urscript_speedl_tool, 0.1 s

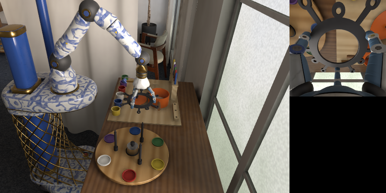R 8 671 1005, 0 100 0, 54 0 84, 142, tips 0 -79 147, 71 39 146, -68 38 147. Base. Camera 840, 3 54 84, 100 -5 0

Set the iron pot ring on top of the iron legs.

speedl(in_tool([-0.111, -0.214, -0.030, 0.00, 0.00, 0.00]), a=5)
rq_move(26)
set_thumb([0.000, 0.000, 0.000])
set_index([0.000, 0.000, 0.000])
set_middle([0.000, 0.000, 0.000])
set_base([0.000, 0.000, 0.00])
